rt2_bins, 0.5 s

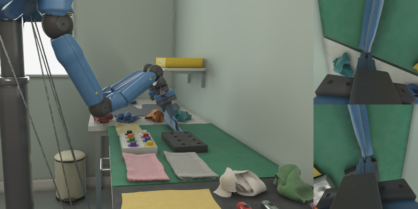R 592 -53 897, 39 -3 -92, 92 -8 39, 5. L 608 133 897, 39 -3 -92, -92 8 -39, 5. Base. Camera 116 -1472 1181, 27 95 -15, 96 -27 1

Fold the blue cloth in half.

0 100 131 107 124 97 128 255 100 131 107 125 97 128 255 128 128 128
